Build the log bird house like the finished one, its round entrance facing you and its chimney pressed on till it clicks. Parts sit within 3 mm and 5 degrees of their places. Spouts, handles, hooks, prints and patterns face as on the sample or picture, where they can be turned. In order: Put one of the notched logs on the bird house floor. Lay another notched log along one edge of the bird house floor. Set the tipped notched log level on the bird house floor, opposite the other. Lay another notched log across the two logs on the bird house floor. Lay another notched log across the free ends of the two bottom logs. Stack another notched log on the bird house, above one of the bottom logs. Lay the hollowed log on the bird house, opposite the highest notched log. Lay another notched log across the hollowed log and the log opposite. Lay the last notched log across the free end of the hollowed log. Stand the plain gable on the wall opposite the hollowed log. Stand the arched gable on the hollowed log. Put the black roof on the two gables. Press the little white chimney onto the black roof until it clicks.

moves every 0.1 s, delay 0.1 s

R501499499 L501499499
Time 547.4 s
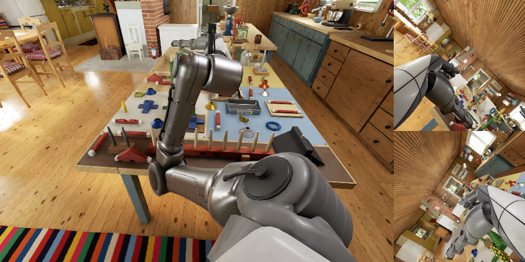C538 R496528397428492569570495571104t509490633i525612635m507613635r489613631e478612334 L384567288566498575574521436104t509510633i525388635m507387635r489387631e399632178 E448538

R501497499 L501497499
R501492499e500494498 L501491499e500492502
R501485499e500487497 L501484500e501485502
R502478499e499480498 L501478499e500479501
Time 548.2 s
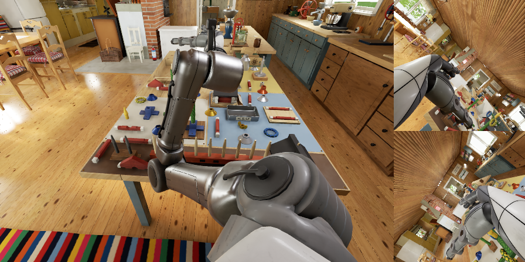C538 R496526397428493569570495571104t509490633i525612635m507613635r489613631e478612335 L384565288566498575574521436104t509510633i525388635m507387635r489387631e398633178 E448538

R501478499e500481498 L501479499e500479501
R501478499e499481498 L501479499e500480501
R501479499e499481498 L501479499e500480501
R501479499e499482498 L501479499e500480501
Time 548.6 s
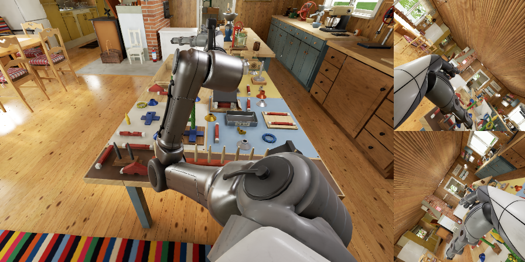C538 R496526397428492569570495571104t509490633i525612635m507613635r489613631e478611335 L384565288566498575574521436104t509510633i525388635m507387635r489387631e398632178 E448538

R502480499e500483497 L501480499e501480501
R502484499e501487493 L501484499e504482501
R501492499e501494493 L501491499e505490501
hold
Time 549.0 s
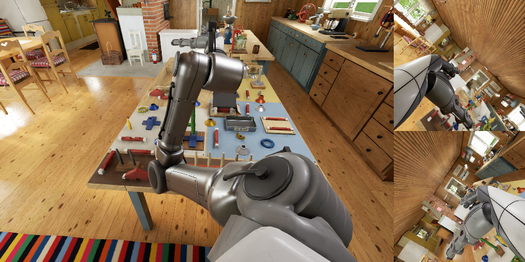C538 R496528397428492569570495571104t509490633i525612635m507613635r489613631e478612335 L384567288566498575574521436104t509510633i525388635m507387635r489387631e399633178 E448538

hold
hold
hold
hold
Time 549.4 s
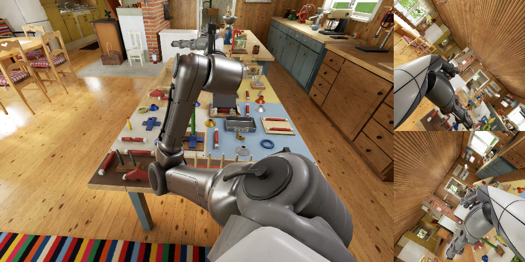C538 R496528397428492569570495571104t509490633i525612635m507613635r489613631e478612334 L384567288566498575574521436104t509510633i525388635m507387635r489387631e399632178 E448538

hold
Rr499489501
Rr499455493
Ri501500500r500437468
Rr501447444
Rr502476450
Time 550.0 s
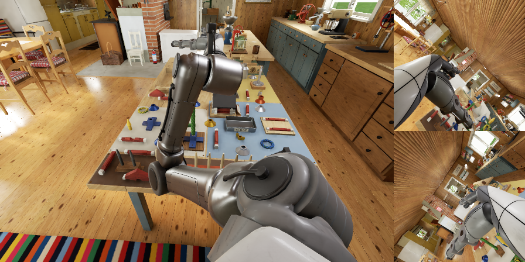C538 R496528397428492569570495571104t509490633i525612635m507613635r487567622e478612334 L384567288566498575574521436104t509510633i525388635m507387635r489387631e399632178 E448538

hold
Rr500500492
Rr500500498
Rr500500499
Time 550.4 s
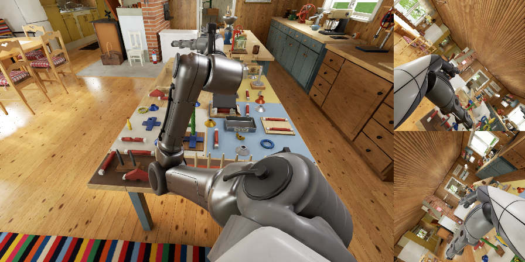C538 R496528397428492569570495571104t509490633i526612635m507613635r489543572e478612334 L384567288566498575574521436104t509510633i525388635m507387635r489387631e399632178 E448538

L503496499501502498500
L507491498501504495500e496497501
L510487497501506491500e493494499
L513482495502509488500e492493499
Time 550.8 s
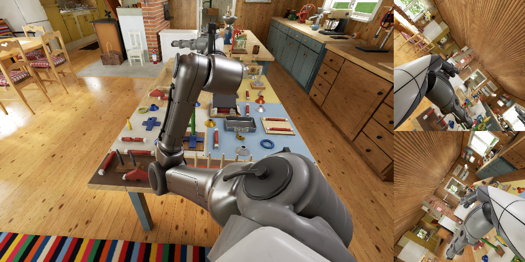C538 R496528397428492569570495571104t509490633i526612635m507613635r489543572e478612334 L386564288569494572572517433104t509510633i525388635m507387635r489387631e399632178 E448538

L516478493502512484500e491493500
L517475492501515480500e489491500
L518472491500518478500e487489500
L518469489499520475500e485487500
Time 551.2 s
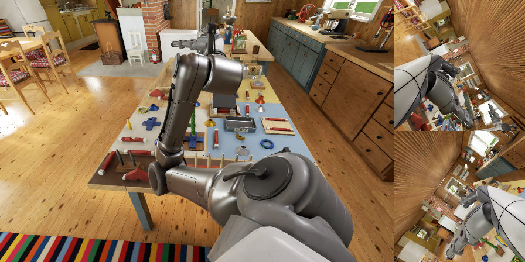C538 R496528397428492569570495571104t509490633i526612635m507613635r489543572e478612334 L393554284577473557560501420104t509510633i525388635m507387635r489387631e394628177 E448538

L517467487497523471500e485486499
L515466487494525467500e484484499
L511467488491527465500e483482498
L508469490488529463500e483481498
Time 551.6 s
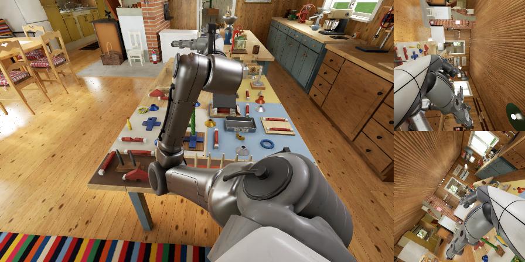C538 R496528397428492569570495571104t509490633i526612635m507613635r489543572e478612334 L400538278573440533522474406104t509510633i525388635m507387635r489387631e387621176 E448538

L505471492484531461500e483479498
L501474496480533460500e483477497
L497477501477534458500e482475496
L495482506473534457500e483474495
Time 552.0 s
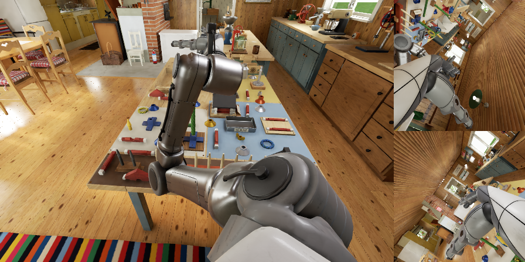C538 R496528397428492569570495571104t509490633i526612635m507613635r489543572e478612334 L399525276541412526455456422104t509510633i525388635m507387635r489387631e379612174 E448538

L493488510470535457500e484473494
L492494514468535456500e485472493
L492501517465534455500e486472492
L493508518463534455500e487471491
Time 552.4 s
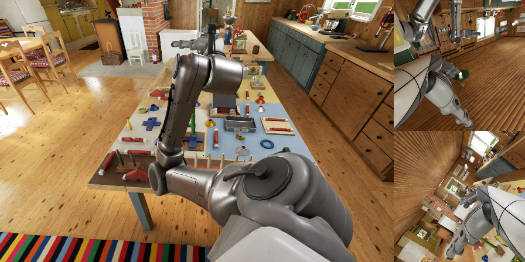C538 R496528397428492569570495571104t509490633i526612635m507613635r489543572e478612334 L394521282503418558404482479104t509510633i525388635m507387635r489387631e372600171 E448538

L494513518463533454500e488470491
L495518517463531453500e490470490
L496522515463528453500e492470490
L496525512464526453500e493470489
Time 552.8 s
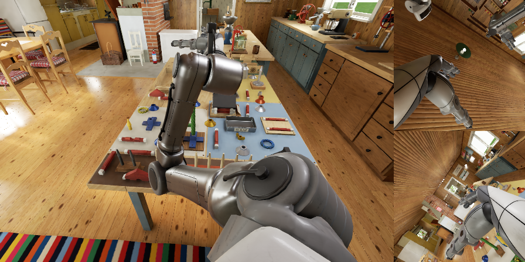C538 R496528397428492569570495571104t509490633i526612635m507613635r489543572e478612334 L391530292499465594416552518104t509510633i525388635m507387635r489387631e367586167 E448538

L496527508465524453500e495473489
L495527505467522454500e496473489
L495527502469519454500e497473489
L495527499471516455500e498474490
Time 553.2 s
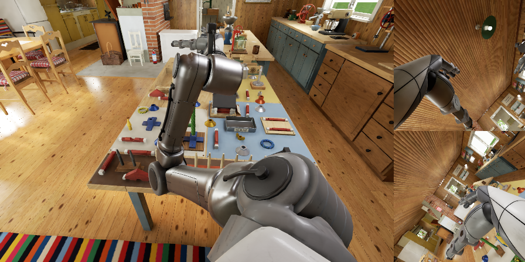C538 R496528397428492569570495571104t509490633i526612635m507613635r489543572e478612334 L390544296527508596477597498104t509510633i525388635m506387635r489387631e364574162 E448538

L495525497473513456500e499476490
L495523495475510458500e501480490
L494522493478508461500e501480490
L495520492481506464500e501481490
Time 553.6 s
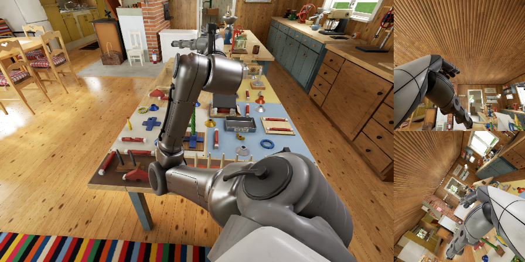C538 R496528397428492569570495571104t509490633i526612635m507613635r489543572e478613334 L388556294554517582537583458104t509510633i525388635m506387635r489387631e364564157 E448538

L494518493483504467500e502486493
Re500500497 L495515493486502471500e502486493
L496514492488501475500e501487494
L496511493490501479500e502492495
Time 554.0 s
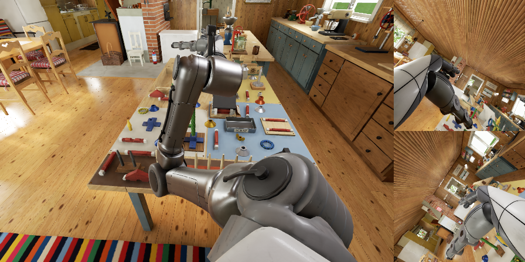C538 R496528397428492569570495571104t509490633i526612635m507613635r489543572e478612333 L386564291565506576566544440104t509510633i525388635m506387635r489387631e365557153 E448538

R501498500 L497507495493500484500e501493497
L499506496495500489500e499495498
L500503497497500493500
L501500499
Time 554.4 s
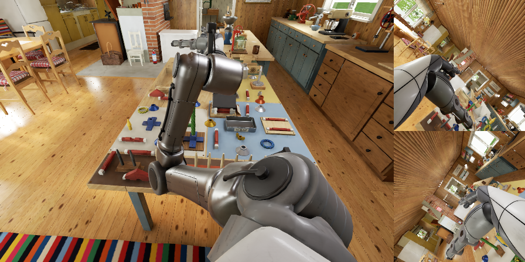C538 R496528396428492569570495571104t509490633i526612635m507613635r489543572e478612334 L384567289566498575574522436104t509510633i525388635m506387635r489387631e366553151 E448538

hold
hold
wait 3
L502498499
hold
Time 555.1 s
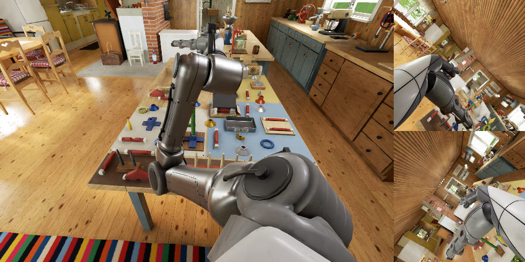C538 R496528397428492569570495571104t509490633i526612635m507613635r489543572e478612334 L384567288566498575574521436104t509510633i525388635m506387635r489387631e366553151 E448538

hold
L502499500
hold
Re499502498 Le498493504
Le498488506
hold
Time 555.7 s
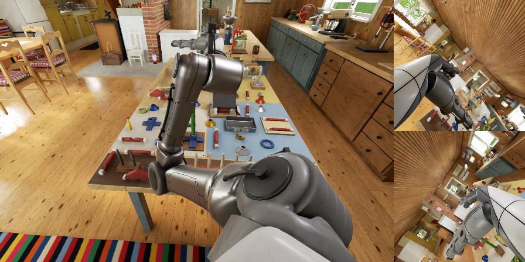C538 R496528397428492569570495571104t509490633i526612635m507613635r489543572e478612334 L384567288566498575574521436104t509510633i525388635m506387635r489387631e366551151 E448538

L501499499
hold
hold
L501499500
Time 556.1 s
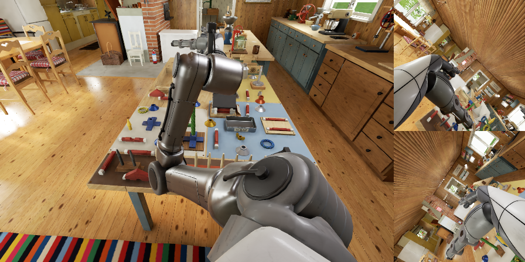C538 R496528397428492569570495571104t509490633i526612635m507613635r489543572e478612334 L384567288566498575574521436104t509510633i525388635m506387635r489387631e366549152 E448538

hold
hold
L502499499
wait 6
B500500499
B501500494
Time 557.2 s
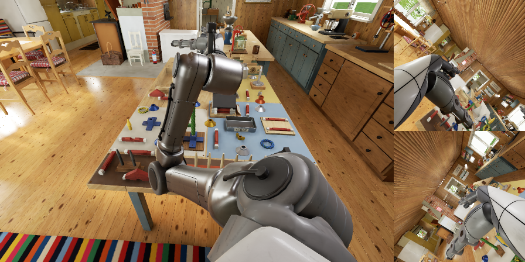C538 R496528397428492569570495571104t509490633i526612635m507613635r489543572e478612334 L384567288566498575574521436104t509510633i525388635m506387635r489387631e366549151 E448538

B503499484
B505498474
B506497465
B508496456
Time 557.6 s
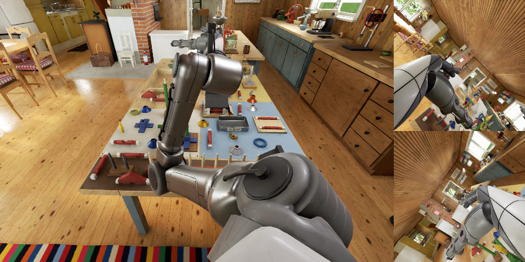C538 R496528397428492569570495571104t509490633i526612635m507613635r489543572e477612334 L384567288566498575574521436104t509510633i525388635m506387635r489387631e367549150 E448538

B509496448
B510496440
B511495435
B512494430
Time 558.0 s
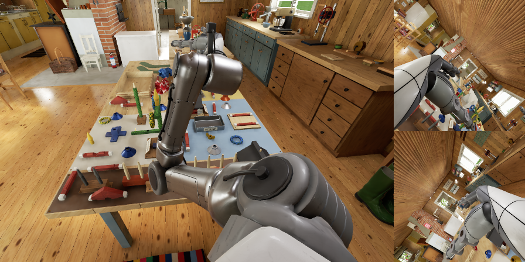C538 R496528397428492569570495571104t509490633i526612635m507613635r489543572e476612333 L384567288566498575574521436104t509510633i525388635m506387635r489387631e368549147 E448538

B513494425
B513494422
B513494421
B514493421
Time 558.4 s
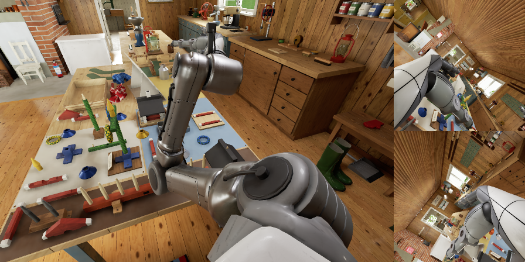C538 R496528396428493569570495572104t509490633i526612635m507613635r489543572e475612332 L384567288566498575574521436104t509510633i525388635m506387635r489387631e368549146 E448538

B514493422
B513494425
B512495427
B511495432
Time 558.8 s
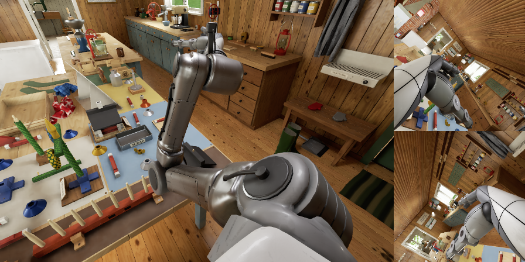C538 R496528396428493569570495572104t509490633i526612635m507613635r489543572e476612332 L385567288566498575574521436104t509510633i525388635m506387635r489387631e368549146 E448538

B511495438
B510495445
B508496453
B506497461
